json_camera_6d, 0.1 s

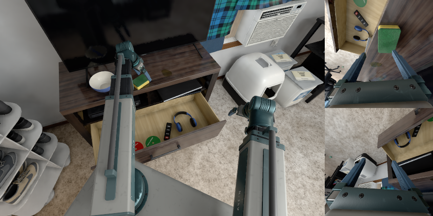R 372 42 785, 15 19 97, -94 -28 21, 80. L -108 -187 955, 25 33 91, -77 -50 40, 80. Camera 1561, 0 -57 -82
{"right": {"position": [0.372, 0.042, 0.785], "rotation": [-0.316, 0.939, -0.139, -0.936, -0.285, 0.205], "gripper": 0.080}, "left": {"position": [-0.108, -0.187, 0.955], "rotation": [-0.585, 0.801, -0.128, -0.770, -0.499, 0.398], "gripper": 0.080}}

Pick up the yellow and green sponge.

{"right": {"position": [0.373, 0.042, 0.785], "rotation": [-0.316, 0.939, -0.138, -0.936, -0.285, 0.206], "gripper": 0.080}, "left": {"position": [-0.131, -0.200, 0.958], "rotation": [-0.627, 0.777, -0.048, -0.723, -0.558, 0.407], "gripper": 0.080}}
